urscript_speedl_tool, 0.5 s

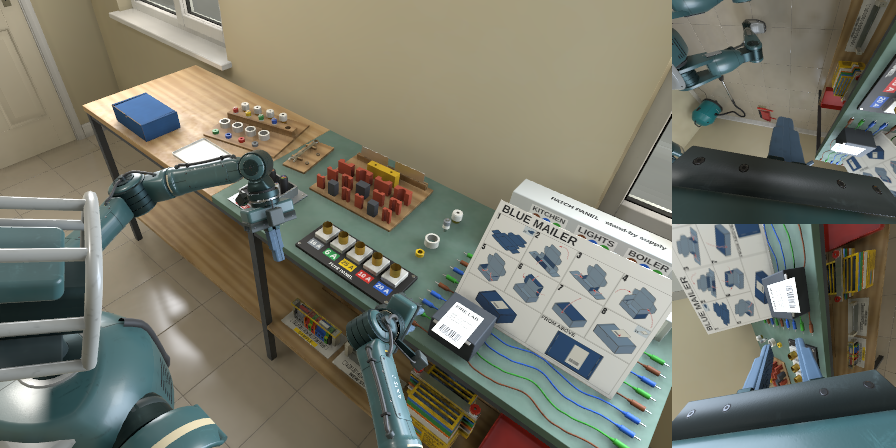R 172 792 582, 52 62 59, -42 79 -46, 32. L -121 753 724, 21 86 -46, 82 11 57, 0. Base. Camera 1810, 1 67 74, 100 -1 0

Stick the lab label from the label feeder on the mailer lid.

speedl(in_tool([0.036, 0.074, 0.158, 0.05, -0.02, -0.01]), a=5) # right
rq_move(181) # right
speedl(in_tool([0.000, 0.000, 0.000, 0.00, 0.00, 0.00]), a=5) # left
rq_move(255) # left
set_base([0.000, 0.000, 0.000])
